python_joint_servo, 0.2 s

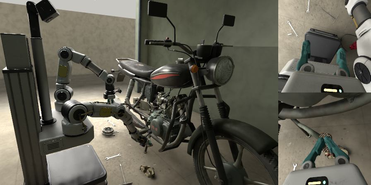R joints -13 97 2 54 3 -22 -3, 640 -41 245, 75 17 -63, 21 -98 0, 0. L joints -21 2 6 126 0 52 28, 338 34 601, 0 0 -100, 0 -100 0, 72. Torso joints 240. Camera -72 -1007 1013, 51 82 -27, 85 -52 2
right.servo_j([-0.221, 1.686, 0.027, 0.948, 0.046, -0.376, -0.058])
right.gripper.move(0.000)
left.servo_j([-0.372, 0.035, 0.109, 2.192, -0.005, 0.916, 0.483])
left.gripper.move(0.072)
torso.move(0.240)

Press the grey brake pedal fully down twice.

right.servo_j([-0.228, 1.724, 0.022, 0.899, 0.057, -0.354, -0.063])
left.servo_j([-0.371, 0.036, 0.109, 2.189, -0.005, 0.919, 0.482])
